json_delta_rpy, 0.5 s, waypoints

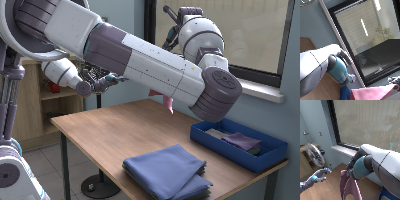R 641 44 443, -16 63 -76, 88 44 17, 0, tips 20 45 154, 31 63 155, 5 63 154. L 592 290 255, 49 -85 20, -86 -50 -5, 41, tips 21 -28 153, 30 -89 155, 6 -89 154. Base. Camera -205 -988 619, 56 77 -31, 81 -59 2

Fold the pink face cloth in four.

{"right": {"position": {"x": 18.4, "y": 4.1, "z": 9.0}, "rotation": {"roll": 2.3, "pitch": 1.3, "yaw": -3.8}, "thumb": {"thumb_x": 3.2, "thumb_y": 15.0, "thumb_z": -4.4}, "index": {"index_x": -1.2, "index_y": -9.9, "index_z": -3.7}, "middle": {"middle_x": 0.5, "middle_y": -3.0, "middle_z": -1.6}}, "left": {"position": {"x": -0.1, "y": -3.5, "z": 3.5}, "rotation": {"roll": -4.7, "pitch": 0.8, "yaw": -0.5}, "thumb": {"thumb_x": 0.1, "thumb_y": 0.3, "thumb_z": 0.0}, "index": {"index_x": 0.0, "index_y": 0.2, "index_z": 0.0}, "middle": {"middle_x": 0.0, "middle_y": 0.2, "middle_z": 0.0}}, "base": {"forward": -0.1, "left": -0.1, "turn_left": 0.0}}
